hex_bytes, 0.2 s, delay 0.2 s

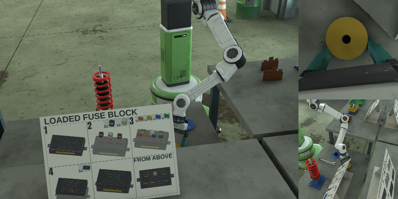R 83 1061 1275, -21 91 -37, -87 0 50, 94. Base. Camera 1079, -2 53 85, 100 4 0

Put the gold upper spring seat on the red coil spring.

8297F680C7BA8018A0000800800800
